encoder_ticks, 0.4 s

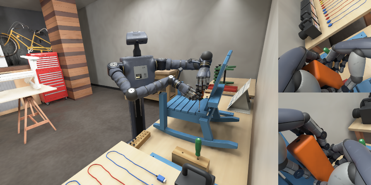R joints 61 -8 -79 90 -5 -79 145, 552 244 358, 47 76 -44, 85 -52 0, 40, tips 16 20 124, 21 76 125, 3 73 125, -13 67 122, -28 69 109. L joints 80 59 -64 99 96 -71 -13, 553 244 394, 0 -1 -100, -63 77 -1, 36, tips 14 -21 124, 21 -71 125, 4 -73 126, -14 -69 121, -28 -68 109. Torso joints 719. Base. Camera 1236 -391 664, -91 29 -30, 33 94 -7
2748,1959,1151,3069,1992,1147,3693,40,16,20,124,21,76,125,3,73,125,-13,67,122,-28,69,109,2953,2725,1323,3171,3139,1237,1898,36,14,-21,124,21,-71,125,4,-73,126,-14,-69,121,-28,-68,109,719,0,0,2048

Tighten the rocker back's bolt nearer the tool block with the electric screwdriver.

2758,1979,1144,3078,2016,1182,3690,25,17,54,112,20,52,119,5,60,121,-13,66,122,-28,68,109,2954,2732,1317,3193,3108,1250,1951,21,5,-51,113,21,-56,121,5,-62,122,-13,-63,120,-28,-67,109,721,0,0,2048
